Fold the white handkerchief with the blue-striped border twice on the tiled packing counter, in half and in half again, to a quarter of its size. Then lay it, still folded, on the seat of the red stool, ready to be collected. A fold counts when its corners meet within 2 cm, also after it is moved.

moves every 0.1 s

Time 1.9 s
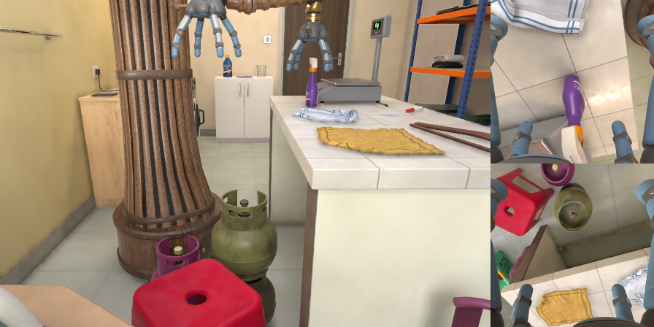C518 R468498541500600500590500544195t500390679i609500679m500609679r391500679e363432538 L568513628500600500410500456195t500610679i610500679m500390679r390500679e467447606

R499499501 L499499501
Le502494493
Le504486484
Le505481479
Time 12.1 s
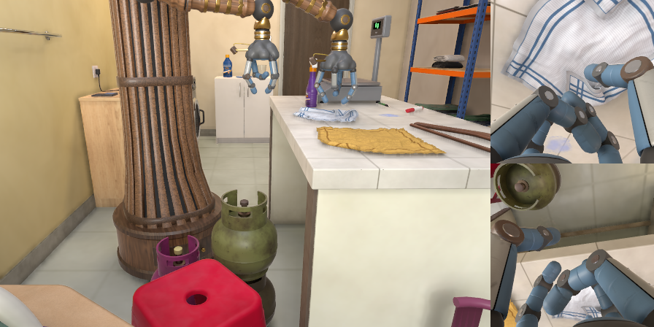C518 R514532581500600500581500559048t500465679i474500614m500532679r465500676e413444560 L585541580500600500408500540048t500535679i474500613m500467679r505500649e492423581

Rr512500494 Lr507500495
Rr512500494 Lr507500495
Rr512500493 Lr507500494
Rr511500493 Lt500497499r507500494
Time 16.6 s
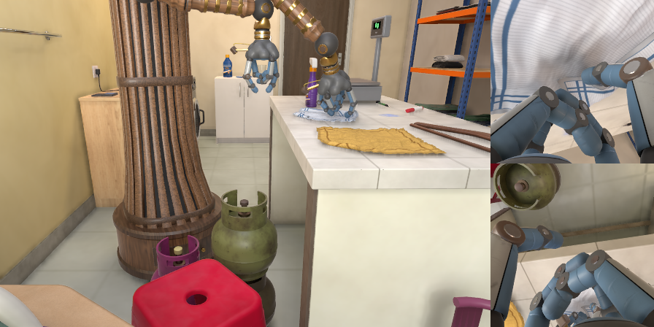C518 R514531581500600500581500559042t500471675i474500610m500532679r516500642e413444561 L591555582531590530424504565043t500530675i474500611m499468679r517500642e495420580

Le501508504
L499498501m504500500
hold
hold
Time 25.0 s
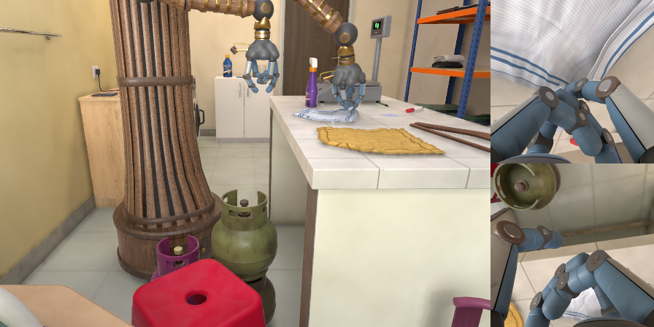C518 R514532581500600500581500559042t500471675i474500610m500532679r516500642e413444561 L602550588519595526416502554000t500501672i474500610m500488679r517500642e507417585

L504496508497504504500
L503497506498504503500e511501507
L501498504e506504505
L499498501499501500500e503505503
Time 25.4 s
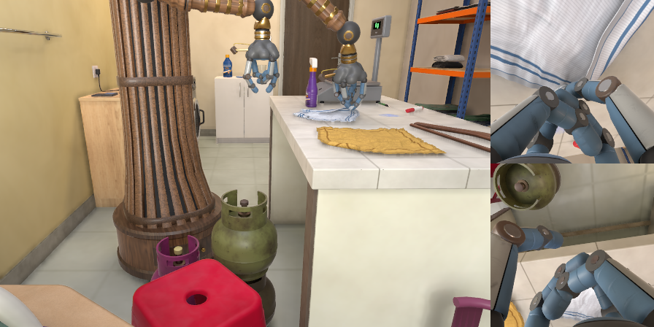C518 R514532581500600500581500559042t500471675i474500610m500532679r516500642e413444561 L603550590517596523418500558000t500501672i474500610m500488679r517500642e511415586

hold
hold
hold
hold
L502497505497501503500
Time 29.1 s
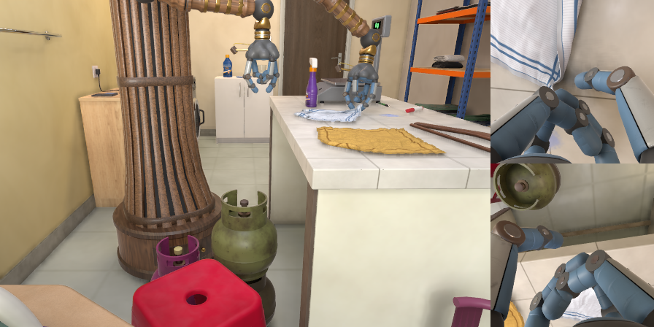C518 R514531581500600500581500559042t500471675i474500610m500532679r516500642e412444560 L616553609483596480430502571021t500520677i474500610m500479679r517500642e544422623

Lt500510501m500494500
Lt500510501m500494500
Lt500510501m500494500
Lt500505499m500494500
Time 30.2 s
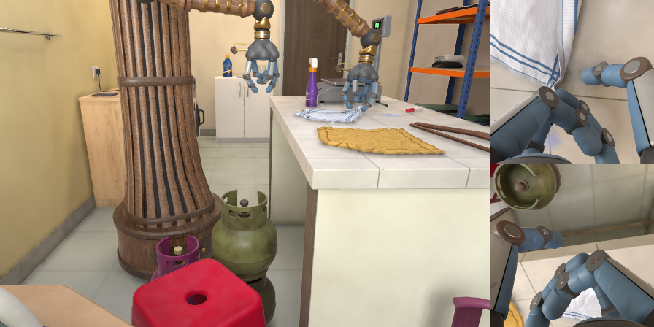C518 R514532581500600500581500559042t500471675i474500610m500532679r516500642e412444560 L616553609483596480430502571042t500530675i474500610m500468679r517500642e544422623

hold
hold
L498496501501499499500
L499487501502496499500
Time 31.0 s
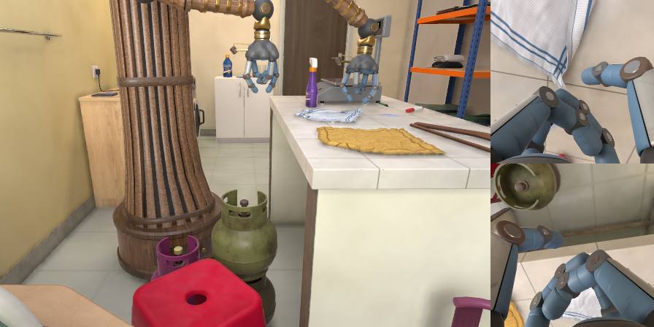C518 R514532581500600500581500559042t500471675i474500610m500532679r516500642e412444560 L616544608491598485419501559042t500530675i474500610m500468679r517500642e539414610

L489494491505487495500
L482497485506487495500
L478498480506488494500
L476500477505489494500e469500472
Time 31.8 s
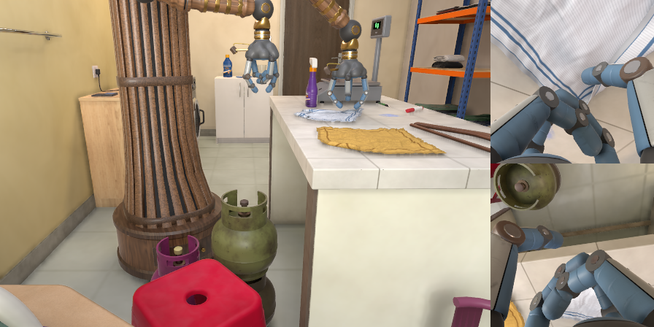C518 R514531581500600500581500559042t500471675i474500610m500532679r516500642e413444560 L603549594505600498406506533042t500530675i474500610m500468679r517500642e518413589

L497516503500499500500
L501507510
L503500515
L504497517
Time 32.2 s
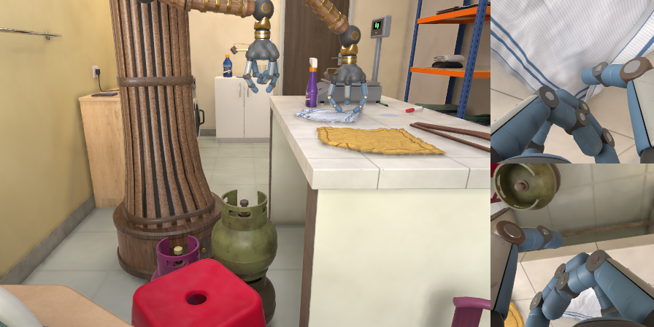C518 R514532581500600500581500559042t500471675i474500610m500532679r516500642e412444560 L603554597505600498405505532042t500530675i474500610m500468679r517500642e519416592

L504497517
L505498517e511502509
L505500517e512503510
L504502517e509506510
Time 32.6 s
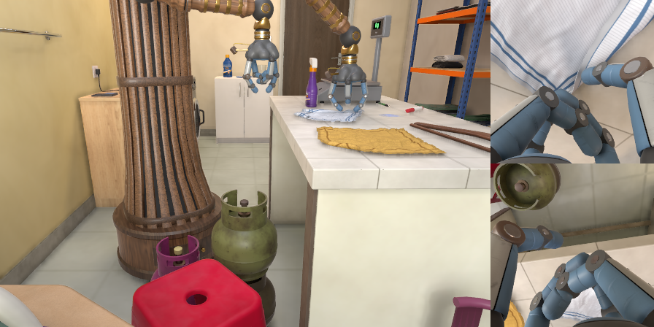C518 R514532581500600500581500559042t500471675i474500610m500532679r516500642e412444560 L606554605505600498405506532042t500530675i474500610m500468679r517500642e522416594

L503503515e508507510
L502501509
L499499503
hold
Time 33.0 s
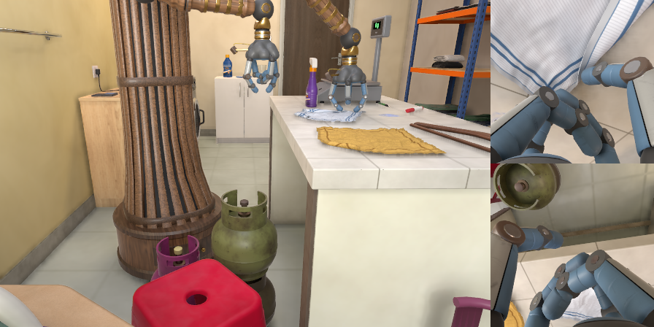C518 R514531581500600500581500559042t500471675i474500610m500532679r516500642e412444560 L607555609505600498405505532042t500530675i474500610m500468679r517500642e524417596

hold
hold
hold
L500499501
hold
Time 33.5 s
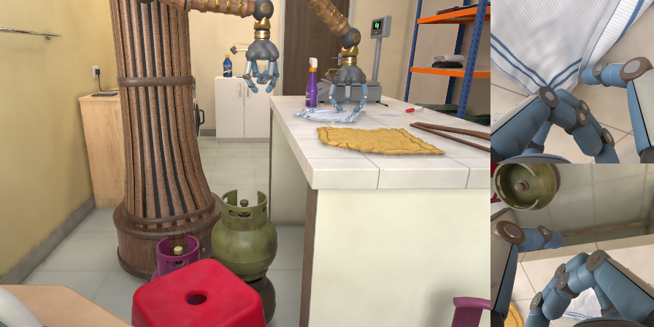C518 R514532581500600500581500559042t500471675i474500610m500532679r516500642e412444560 L607555609505600498405505532042t500530675i474500610m500468679r517500642e524417597

hold
hold
R501499503501505500500 L499493500500502500500
R503500505503510499500 L499488500500505500500
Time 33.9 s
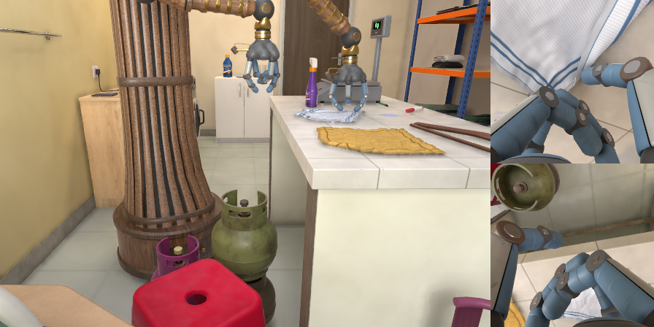C518 R515532582500600502584499555042t500471675i474500610m500532679r516500642e413444561 L608554608505600498406505534042t500530675i474500610m500468679r517500642e524417596

R505500507504513499500 L499484499500507500500
R506500508504516499500 L499483499501509500500r507500491
R505500508503514499500 L500485498501508500500
R502500505 L499492500
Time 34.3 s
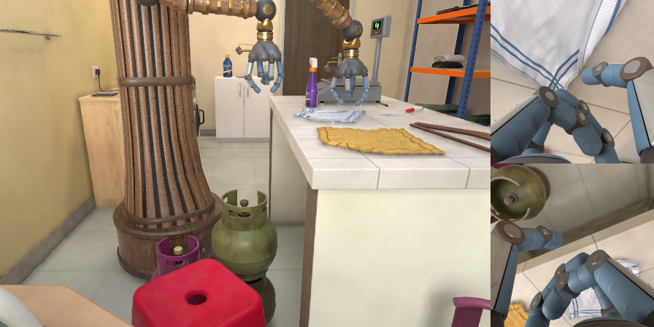C518 R518532585502600507593496537042t500471675i474500610m500532679r516500642e414446564 L608548608505600498411505545042t500530675i474500610m500468679r517500642e523413594

hold
hold
R500499503501504500500 L499495500500503500500
R503500505502508500500 L499492499500506500500
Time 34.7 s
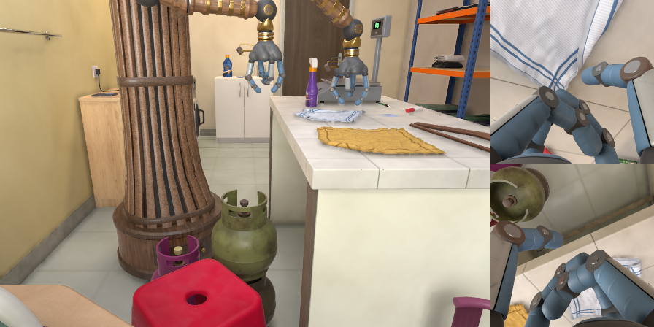C518 R518532586502600508594495532042t500471675i474500610m500532679r516500642e414446564 L608547607504600498412505548042t500530675i474500610m500468679r517500642e523412593

R505500506503511499500 L500489497500507500500
R505500507504513499500 L501488497500508500500
R504500506503511499500 L500489498500507500500
R503500506502509499500 L499492499500506500500
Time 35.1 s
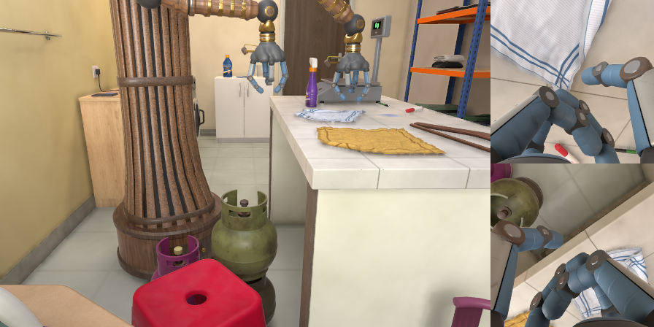C518 R521533589505599512599493515042t500471675i474500610m500532679r516500642e415448567 L609543606504600498418505557042t500530675i474500610m500468679r517500642e523410592

R505500507503512499500 L500491497500509500500
R507501510504516499500 L501488495501512500500e504496501
R509501512505517499500 L501487494501513500500
R509500512505517498500 L500488493500514500500
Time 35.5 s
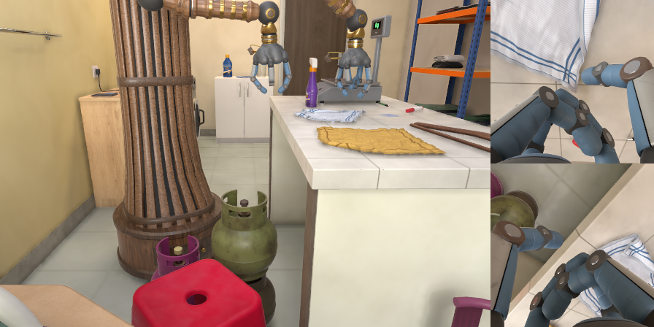C518 R526533593509598517599492491042t500471675i474500610m500532679r516500642e416449570 L610538604504600498430504571042t500530675i474500610m500468679r517500642e522407591

R509501511504518498500 L500488492500515501500
R509501512504518499500 L500488491501516501500
R509501512505518499500 L500489490501517500500
R510501512505517498500e504501507 L499490489500517500500e501498500
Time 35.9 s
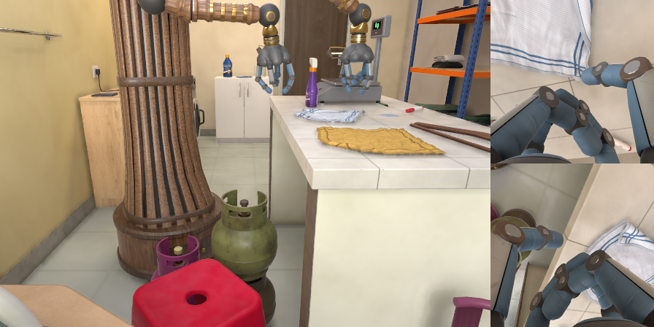C518 R530534598515597520594493467042t500471675i474500610m500532679r516500642e416452574 L610534600502600498447503585042t500530675i474500610m500468679r517500642e521406590

R510501513504517498500 L500490488500517500500e503498501
R510501513504517499500 L500490488501518500500e502500501
R509501513505517499500 L500491487501518500500
R510501513504516498500 L500491486501518500500
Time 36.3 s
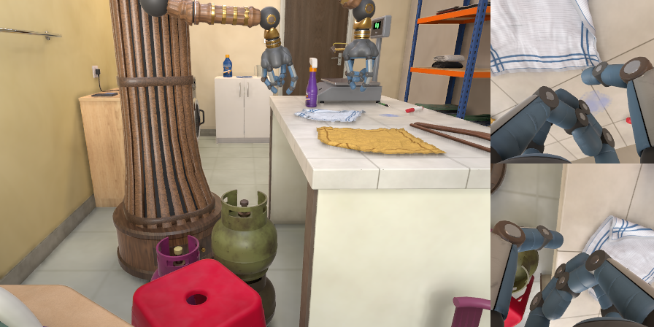C518 R536535604522595522580495440042t500471675i474500610m500532679r516500642e417453578 L611530593501600499476502597042t500530675i474500610m500468679r517500642e521404588

R510501512504516498500 L499493486501518501500
R509501512504515499500 L499493486500518501500
R509501512504514499500 L500494487500518500500e505502504
R508501512503513499500 L500495487500516500500e505502504
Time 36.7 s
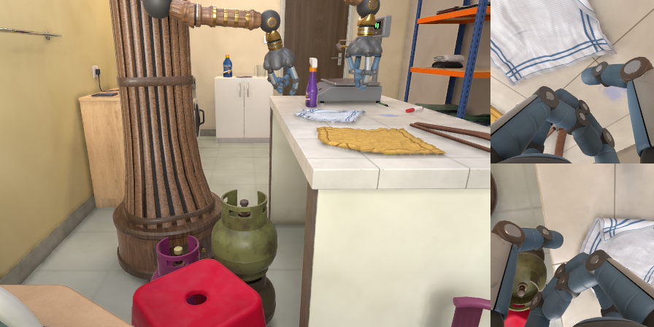C518 R541536609528594522564499423042t500471675i474500610m500532679r516500642e418454582 L611528587500600500503500600042t500530675i474500610m500468679r517500642e521404588

R506500509502511499500 L500496490500513500500e503504504
R504499506502508499500 L499497493500509500500e503505504
L499497497500505500500e505504505
R499499502500501499500
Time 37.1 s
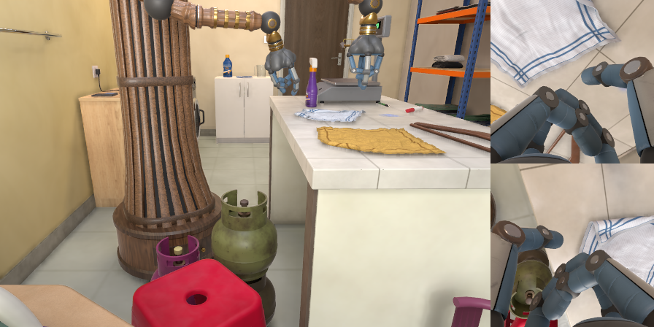C518 R543536611530593521556500417042t500471675i474500610m500532679r516500642e418455584 L612528584500600500515500599042t500530675i474500610m500468679r517500642e521404588

hold
hold
R498499500
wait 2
Re504501498 Le502505501
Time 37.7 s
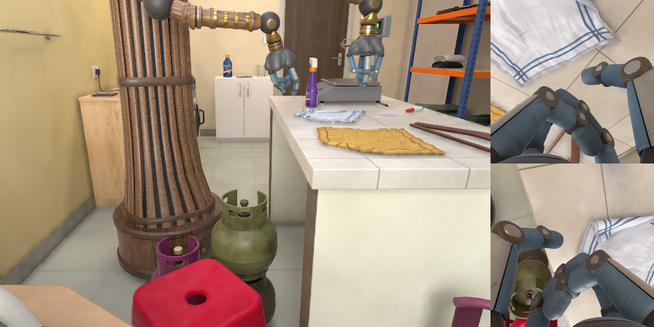C518 R543536611531593521556500417042t500471675i474500610m500532679r516500642e418455584 L612528584500600500515500599042t500530675i474500610m500468679r517500642e521404589

hold
Re503505498 Le501507500
R499497500e503507498 Le501507500
Re503509497 L498498501e501508499
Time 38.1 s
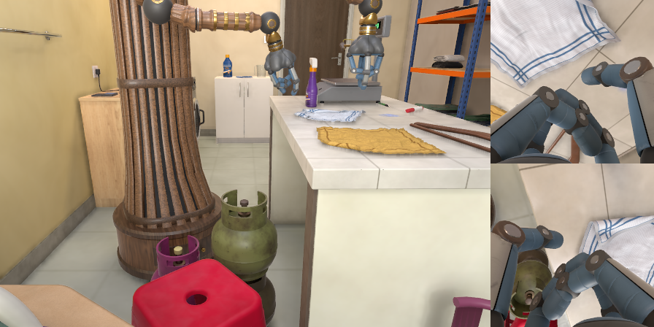C518 R543536611531593521556500417042t500471675i474500610m500532679r516500642e418459583 L612528584500600500515500599042t500530675i474500610m500468679r517500642e520405587

Re503508497 Le501507499
Re503510497 Le501508499
Re503511497 Le500509499
R498498501e504512497 Le500510498
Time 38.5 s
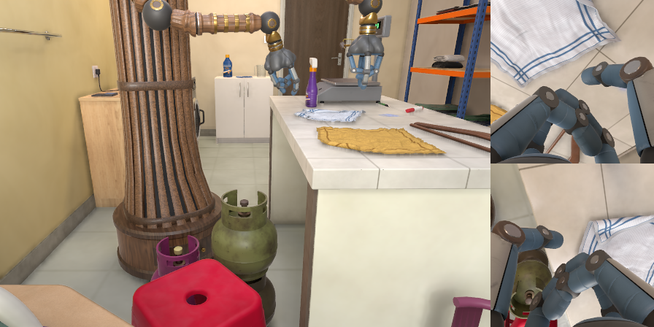C518 R543536611531593521556500417042t500471675i474500610m500532679r516500642e417465581 L612527584500600500515500599042t500530675i474500610m500468679r517500642e519407585

Re504512496 Le500510498
Re504513496 Le500510498
Re505514496 Le500511499
R499499500e505514496 Le500511498
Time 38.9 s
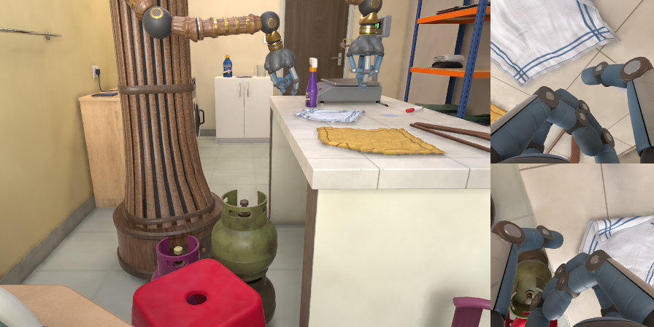C518 R543536611531593521556500417042t500471675i474500610m500532679r516500642e418472579 L612527584500600499515501599042t500530675i474500610m500468679r517500642e517410583

Re505514496 Le500511499
Re505514496 Le500511499
Re505513496 Le500511499
Re505513497 Le500512499
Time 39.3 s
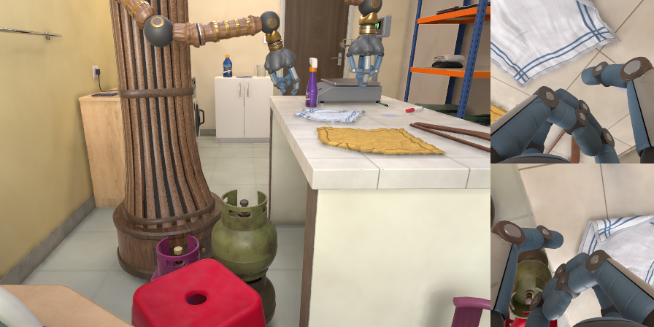C518 R543536611531593521556500417042t500471675i474500610m500532679r516500642e418479577 L612527584500600500515501599042t500530675i474500610m500468679r517500642e516413581

Re505513497 Le500512499
Re506513496 Le500512500
Re506513496 Le500512500
Re506513497 Le500512500
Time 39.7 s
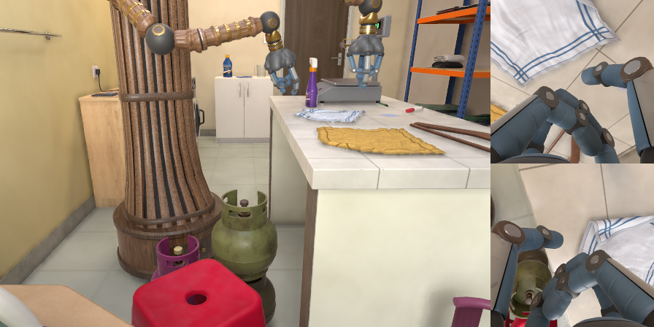C518 R543536611531593521556500417042t500471675i474500610m500532679r516500642e420486576 L612527584500600499515501599042t500530675i474500610m500468679r517500642e514416580

Re506512497 Le500512500
Re506511497 Le501512500
Re506511497 Le501512501
Re506511497 Le501512501
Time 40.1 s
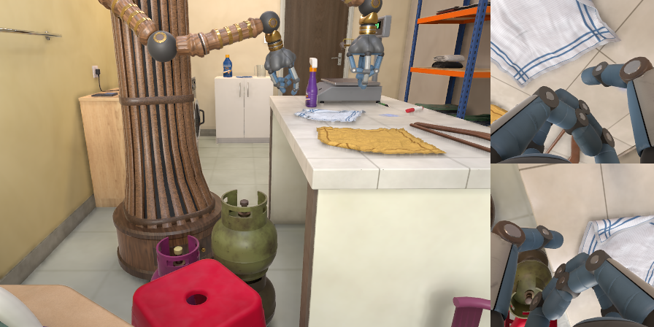C518 R543536611531593521556500417042t500471675i474500610m500532679r516500642e421492574 L612527584500600500515501599042t500530675i474500610m500468679r517500642e513420579

Re506511497 Le501512501
Re506511497 Le501512501
Re506511497 Le501512501
Re506509497 Le501511501
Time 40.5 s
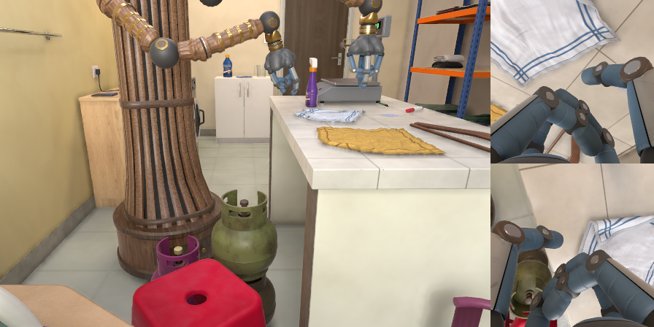C518 R543536611531593521556500417042t500471675i474500610m500532679r516500642e423498573 L612527584500600499515501599042t500530675i474500610m500468679r517500642e512424579

R499500501e505507498 L498499501e502510501
Re504506499 Le502509501
Re504505499 Le502509502
L499500501
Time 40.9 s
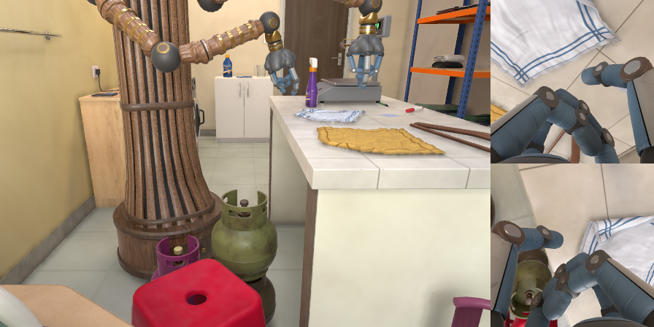C518 R543536611531593521556500417042t500471675i474500610m500532679r516500642e424501572 L612527584500600499515501599042t500530675i474500610m500468679r517500642e511426579

Re503502499 Le503507502
hold
hold
hold
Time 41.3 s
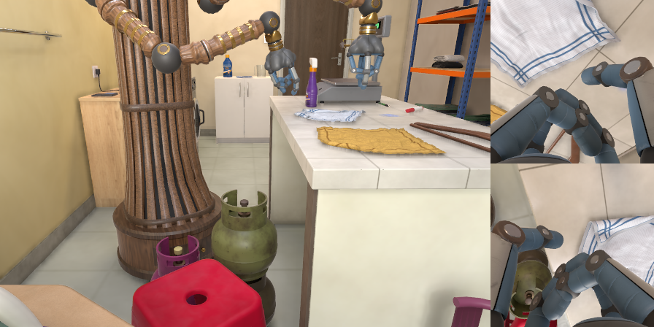C518 R543536611531593521556500417042t500471675i474500610m500532679r516500642e425502571 L612527584500600500515500599042t500530675i474500610m500468679r517500642e511427579

hold
R498500500
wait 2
R508501496499495500500
R518504491498490499500
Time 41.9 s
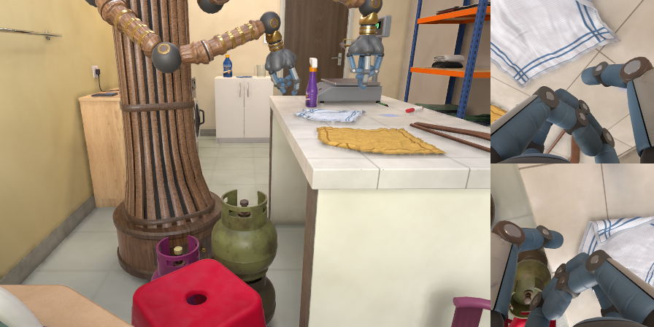C518 R545537611530593521559499419042t500471675i474500610m500532679r516500642e426501571 L612527584500600500515500599042t500530675i474500610m500468679r517500642e511427579

R525507488497488499500
R528511487497487499500
R529517490497486499500
R527523492497488498500
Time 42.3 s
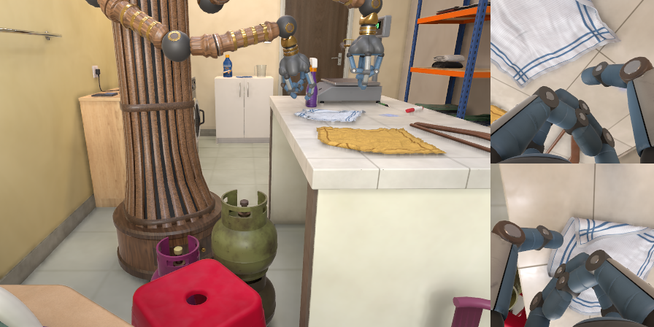C518 R556541606527594523572497431042t500471675i474500610m500532679r516500642e436491576 L612528584500600500515500599042t500530675i474500610m500468679r517500642e511427579

R520523497498492498500
R512520501
R506516503 L498498500
R502514504499500499500
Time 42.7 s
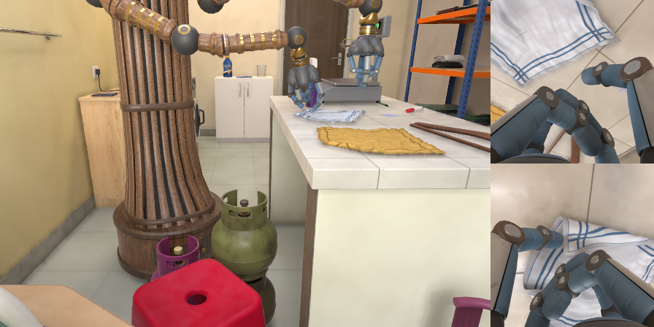C518 R564552605525594524579495438042t500471675i474500610m500532679r516500642e441486582 L612528584500600500515501599042t500530675i474500610m500468679r517500642e511427579

R501510506
R502505506
R501501504
hold
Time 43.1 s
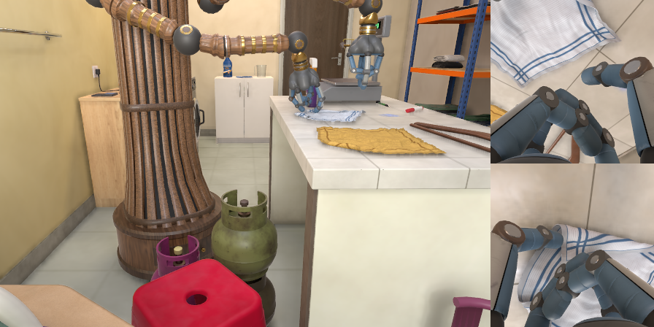C518 R565555607525594523579494439042t500471675i474500610m500532679r516500642e443486585 L612528584500600500515500599042t500530675i474500610m500468679r517500642e511427579

hold
hold
Rt500507502m500494500
Rt500505504
Rt500505504m500494500
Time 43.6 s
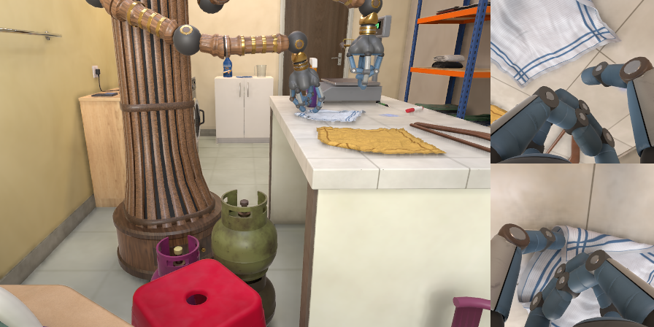C518 R565555607526594523579494439034t500475677i474500610m500529679r516500642e443486585 L612528584500600500515500599042t500530675i474500610m500468679r517500642e511427579

Rt500505503m500494500
Rt500505503m500494500
Rt500505502m500494500
Rt500508500m500494500
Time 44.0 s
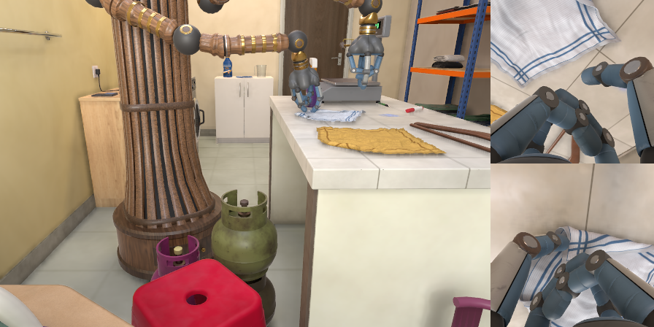C518 R565554607525594524579494439022t500481680i474500610m500523679r516500642e443486585 L612527584500600500515500599042t500530675i474500610m500468679r517500642e511427579

Rt500515495m500493499
Rt500520490m500492498
Rt500519489m500491496
Rt500507495m500490496
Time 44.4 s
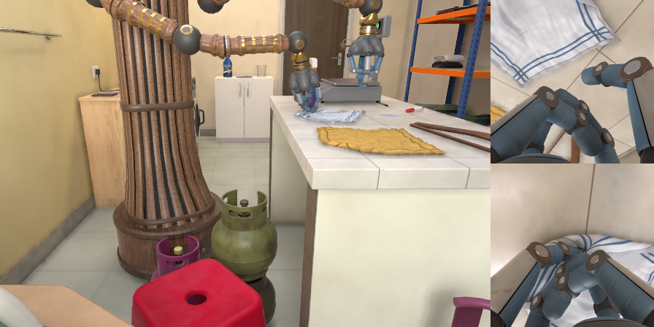C518 R566555607525594523579494439000t500501673i474500610m500515678r516500642e443486585 L612528584499600500515500599042t500530675i474500610m500468679r517500642e511427579

Rt500500499m500490496
Rt500498499
R498496503m500489494
R499492506m500489494
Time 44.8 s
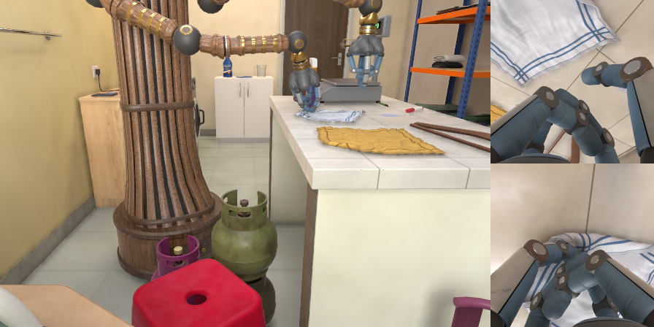C518 R565555608526594523579494439000t500497674i474500610m500512678r516500642e443486585 L612528584500600500515500599042t500530675i474500610m500468679r517500642e511427579

R500491509500499500500t500502499m500489494
R501492512500497500500m500489494
R501494510500497500500t500502499m500489494
hold
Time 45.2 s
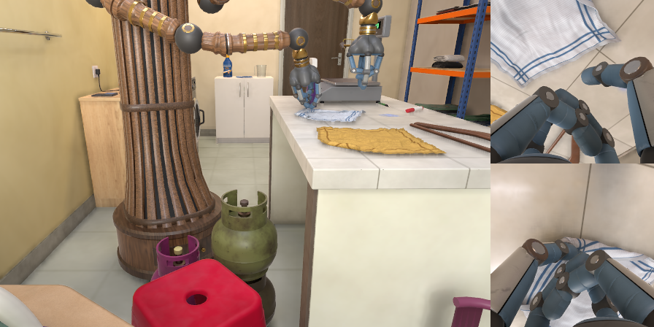C518 R566552612525594524581494441000t500496674i474500610m500511677r516500642e444484587 L612528584500600500515500599042t500530675i474500610m500468679r517500642e511427579

R498498501m500488493
hold
hold
R499498502500498500500
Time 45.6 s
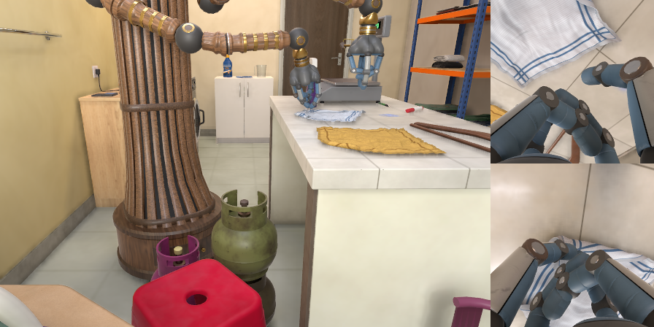C518 R566552612525594524581494441000t500496674i474500610m500510677r516500642e444485587 L612528584500600500515500599042t500530675i474500610m500468679r517500642e511427579

R499497505500496499500
R499496507500495499500
R499497507500495499500
R500497506500495499500
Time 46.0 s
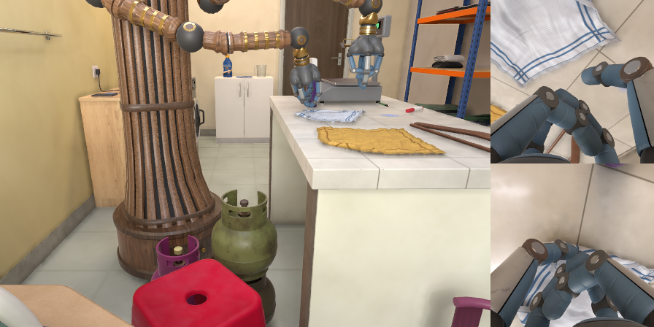C518 R567551614524594526584493446000t500496674i474500610m500510677r516500642e445483588 L612528584500600500515500599042t500530675i474500610m500468679r517500642e511427579

R499498505500494500500
R499498504500494500500
R499498504500495500500
R499498503501496499500
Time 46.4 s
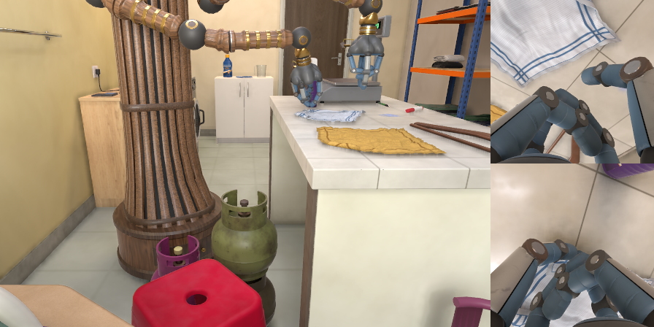C518 R567551616522594528588493454000t500496674i474500610m500510677r516500642e447481591 L612528584500600500515500599042t500530675i474500610m500468679r517500642e511427579

hold
R497499500500500500500
hold
Rt500497500m500501500
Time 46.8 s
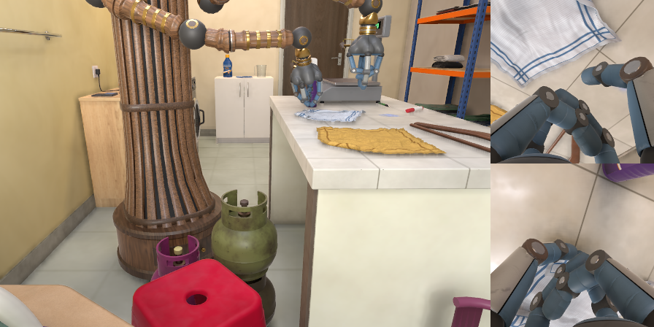C518 R567551617521593529589493456000t500496674i474500610m500510677r516500642e447481591 L612528584500600500515500599042t500530675i474500610m500468679r517500642e511427579

Rt500490503m500506501
Rt500490503
Rt500490502m500506500
Rt500490502m500506500
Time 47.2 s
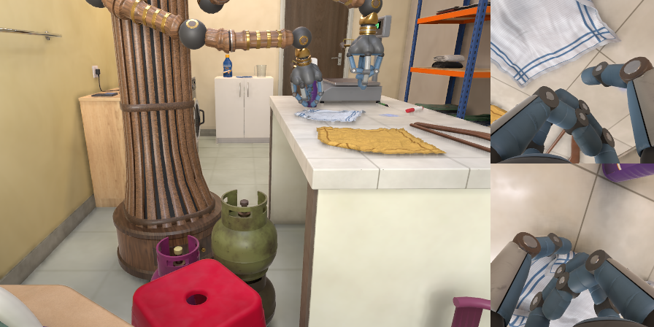C518 R567551617521593529589493456013t500484677i474500610m500516678r516500642e447481591 L612528584500600500515500599042t500530675i474500610m500468679r517500642e511427579

Rt500490502m500506500
Rt500490501m500506500
Rt500490501m500506500
Rt500490501m500506500
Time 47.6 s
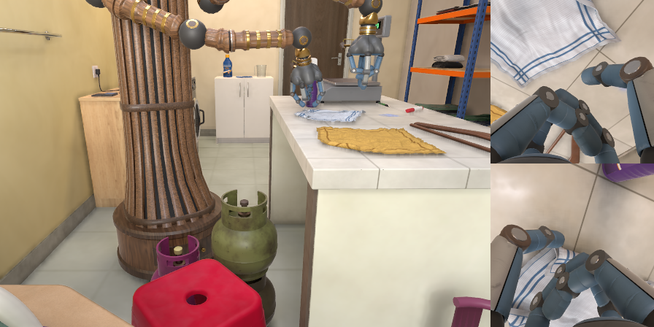C518 R567551617521593529589493456033t500471679i474500610m500523677r516500642e447481591 L612528584500600500515500599042t500530675i474500610m500468679r517500642e511427579

Rt500494499m500508501
Rt500498498m500508501
Rt500502497m500506501
Rt500504497
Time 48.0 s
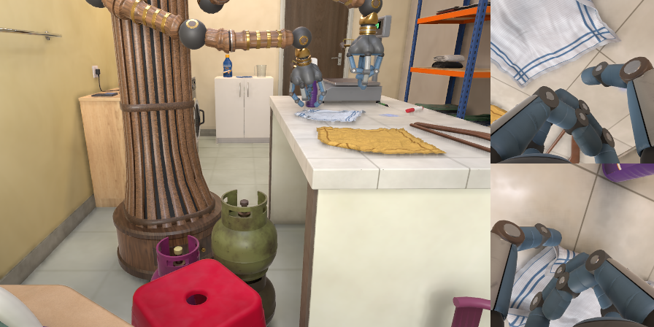C518 R567551617521593529589493456044t500468676i474500610m500531678r516500642e447481591 L612528584500600500515500599042t500530675i474500610m500468679r517500642e511427579

hold
R497496499500503501500 L499499500500501500500
R495493497500507501500 L499499500500503500500
R493489495499512502500 L499500499500504500500
